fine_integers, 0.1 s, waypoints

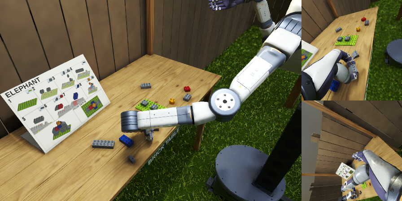R 499 -83 482, 16 98 7, 90 -12 -41, 96, tips 15 -12 123, 21 106 124, 4 106 125, -13 107 122, -28 104 102. L 380 599 43, -21 -20 -96, -70 72 0, 26, tips 15 -25 124, 24 -66 125, 6 -66 125, -10 -40 63, -21 -40 56. Base. Camera -49 1059 735, 53 -58 -62, -73 -68 0
49856,-8327,48200,-14077,-7530,-10434,9600,1494,-1204,12306,2112,10564,12424,394,10632,12533,-1255,10668,12163,-2815,10435,10223,38030,59864,4326,10755,-26564,1602,2559,1487,-2493,12395,2394,-6550,12514,587,-6553,12532,-977,-4015,6271,-2094,-3960,5637,0,0,0

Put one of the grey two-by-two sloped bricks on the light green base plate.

49840,-8317,48207,-14081,-7529,-10438,9600,1492,-1200,12307,2112,10562,12425,393,10631,12533,-1256,10666,12164,-2816,10434,10224,38832,58065,5773,14775,-24755,2241,1078,1813,-5762,11197,2185,-4975,11951,520,-4912,11835,-973,-4014,5875,-2070,-3988,5342,-17,0,0
